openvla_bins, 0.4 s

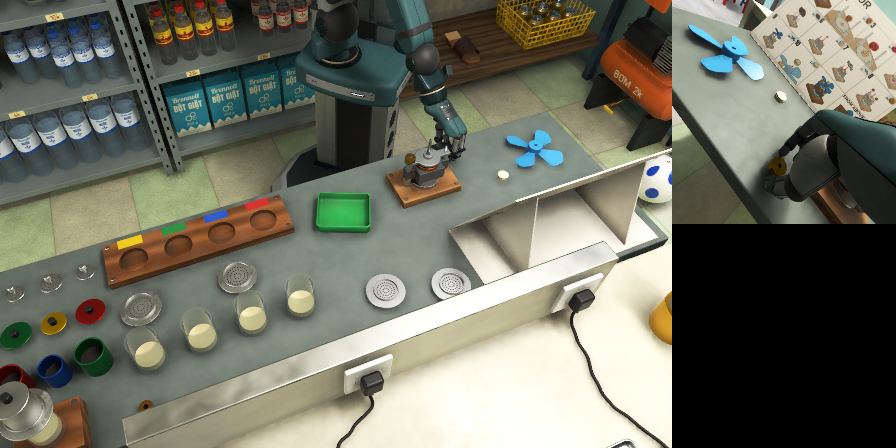R 275 -182 1374, 0 62 79, 58 64 -50, 20, tips 15 22 124, 15 71 125, 7 43 74. Base. Camera 1784, 0 -62 -79

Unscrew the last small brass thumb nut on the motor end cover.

127 109 101 128 129 129 28 129 135 126 129 120 126 128 128 128 128 128 128
